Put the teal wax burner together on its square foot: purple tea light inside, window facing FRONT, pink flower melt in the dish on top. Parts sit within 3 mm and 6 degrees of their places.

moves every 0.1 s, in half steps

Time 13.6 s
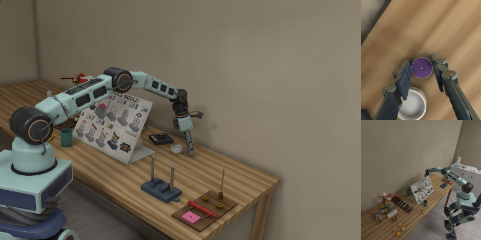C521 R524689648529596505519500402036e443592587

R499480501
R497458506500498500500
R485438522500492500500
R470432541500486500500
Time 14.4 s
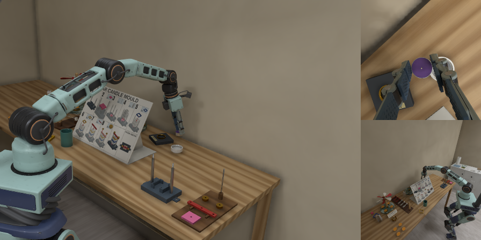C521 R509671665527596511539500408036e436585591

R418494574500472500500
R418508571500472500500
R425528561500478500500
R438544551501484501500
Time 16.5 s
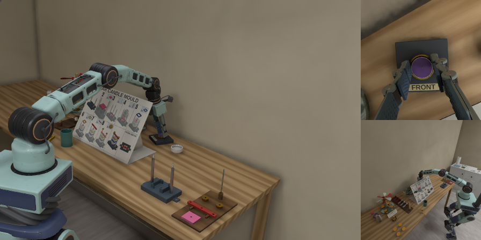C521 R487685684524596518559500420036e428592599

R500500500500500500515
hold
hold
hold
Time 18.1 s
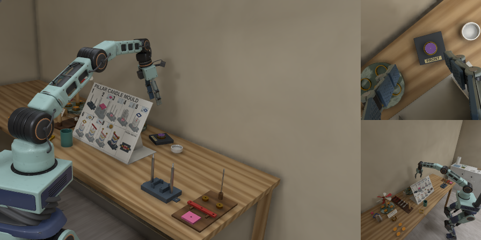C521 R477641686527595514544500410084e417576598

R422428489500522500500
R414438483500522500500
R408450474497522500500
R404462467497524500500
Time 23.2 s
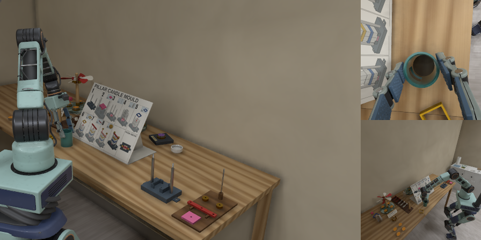C521 R374679654530594486459499409057e362562593

R506460500
R518430499501496501500
R530410499500492500500
R538402499500486500500
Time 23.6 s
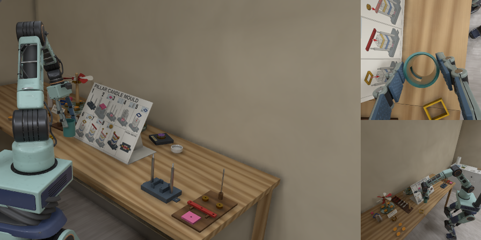C521 R378665654530595488462500407057e365555587

R544404502500482500500e533458460
R548404504499476499500e536460460
R548406506499470499500
R549410511501466499500
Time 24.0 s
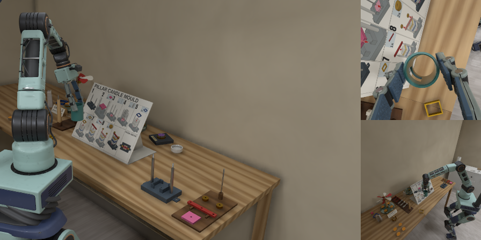C521 R387644655532595493480500402057e372546578

R552418511501466499500
R556420512499464499500
R558422516499464499500
R561426519500464500500
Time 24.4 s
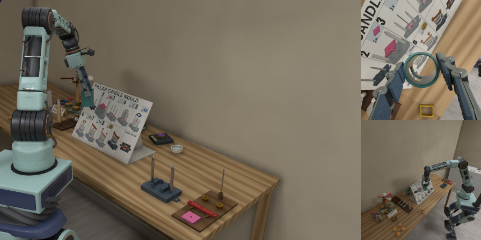C521 R399627658532595502507500400057e378540571

R565428521501464499500
R569434522501464499500
R572440525501464499500
R579448530500464500500
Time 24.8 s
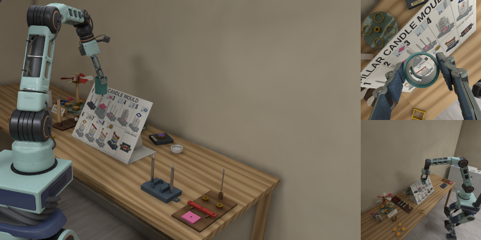C521 R417611663530595512537500407057e384538568

R583456531500464500500
R586468534501464499500
R587478535501464499500
R590492535500464497500
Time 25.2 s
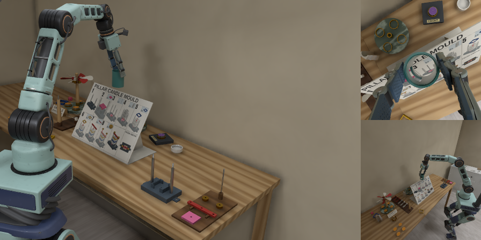C521 R436604671525595519560500420057e393541572

R590506535501464499500
R589520531501464499500
R587530530501464499500
R582542530501464499500
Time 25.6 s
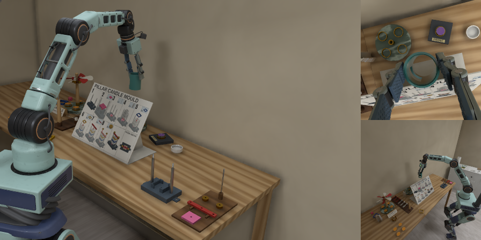C521 R455610678519595525580500440057e405548578

R577552525501464499500
R572562520501466499500
R566566517501466499500
R563572514501464499500
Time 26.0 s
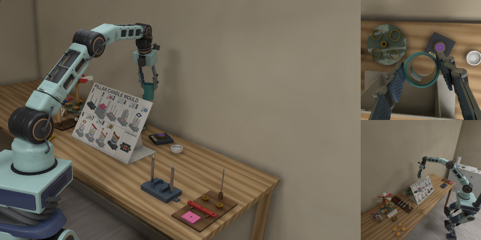C521 R470624682512595530593500463057e418559583

R559578509501464499500
R554584507501468499500
R548590506501470499500
R542596504501474499500
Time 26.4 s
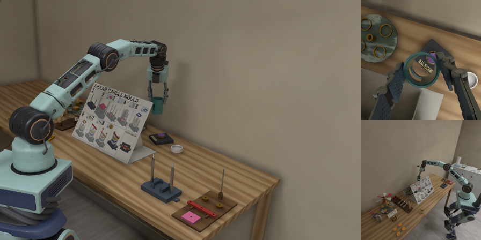C521 R480640683505595532599500485057e430571586

R535598499500480500500
R524594499500486500500
R518586499500492497500
R510564499
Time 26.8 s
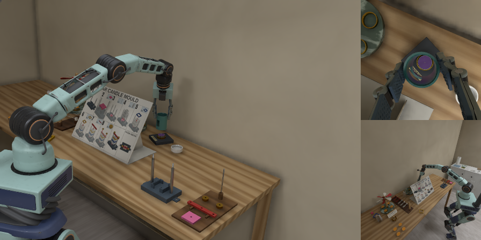C521 R487663683501595532600500497057e437582588

R503540497500500500500
R499518499
hold
hold
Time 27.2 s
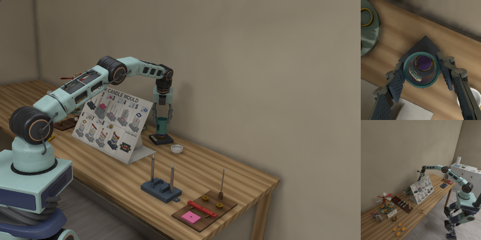C521 R487667683501595533600500496057e438584589

hold
R501500499
R501504501
R500506503
R500508503
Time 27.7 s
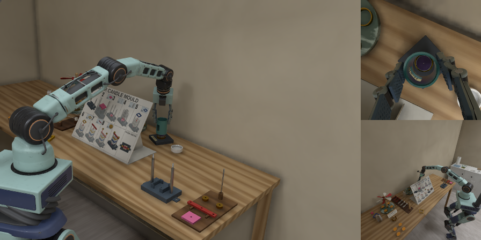C521 R487668683501595532600500496057e438585589

R501506504
R501508504
R500508503
R500510500
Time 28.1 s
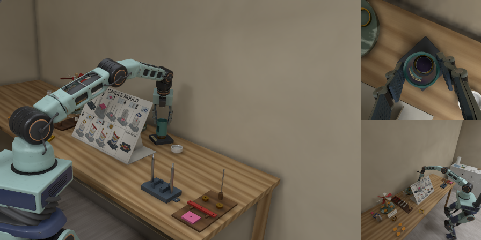C521 R487670684501595533600500496057e438586590

R500508500
R501508501
R500508503
R499510501
